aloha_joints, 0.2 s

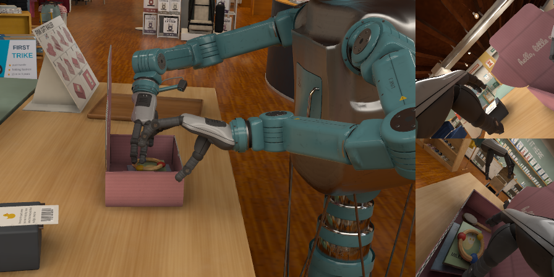R joints 77 22 -75 85 82 -57 -21, 530 6 851, 0 3 -100, 24 97 3, 96, tips 15 -18 120, 21 109 123, 4 113 122. L joints 34 74 -55 138 -29 -57 95, 506 274 933, 70 -4 -71, -71 3 -71, 85, tips 15 3 125, 21 -97 125, 4 -97 126. Torso joints 247. Base. Camera 585 1303 1310, -15 -94 -31, -99 14 6
[0.587, 1.300, -0.958, 2.400, -0.499, -0.989, 1.667, 0.89, 0.015, 0.003, 0.125, 0.021, -0.097, 0.125, 0.004, -0.097, 0.126, 1.346, 0.390, -1.310, 1.477, 1.426, -0.989, -0.367, 1.00, 0.015, -0.018, 0.120, 0.021, 0.109, 0.123, 0.004, 0.113, 0.122, 0.247, 0.000, 0.000, 0.000]

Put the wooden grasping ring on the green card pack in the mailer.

[0.589, 1.302, -0.956, 2.404, -0.496, -0.990, 1.665, 0.89, 0.015, 0.004, 0.125, 0.021, -0.097, 0.126, 0.004, -0.097, 0.126, 1.368, 0.360, -1.312, 1.386, 1.570, -1.036, -0.611, 1.00, 0.015, -0.019, 0.119, 0.021, 0.113, 0.121, 0.004, 0.113, 0.122, 0.245, 0.000, 0.000, 0.000]
